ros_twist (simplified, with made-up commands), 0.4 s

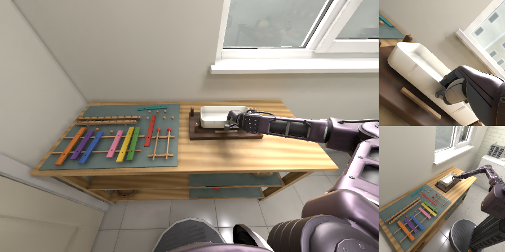R 514 -317 93, 25 -5 -97, 95 -20 26, 0, tips 13 36 103, 20 45 105, 5 44 105, -8 36 47, -19 35 42. Base. Head -13 47. Camera 128 -21 552, 66 -15 -73, -22 -97 0

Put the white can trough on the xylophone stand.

twist: {linear: {x: 0.004, y: 0.000, z: -0.045}, angular: {x: -0.02, y: -0.09, z: 0.02}}
gripper: {position: 0.000}
thumb: {thumb_x: 0.000, thumb_y: 0.000, thumb_z: 0.000}
index: {index_x: 0.000, index_y: 0.000, index_z: 0.000}
middle: {middle_x: 0.000, middle_y: 0.000, middle_z: 0.000}
ring: {ring_x: 0.000, ring_y: 0.000, ring_z: 0.000}
little: {little_x: 0.000, little_y: 0.000, little_z: 0.000}
cmd_vel: {linear: {x: 0.000, y: 0.000}, angular: {z: 0.000}}
head: {pan: 0.00, tilt: 0.00}
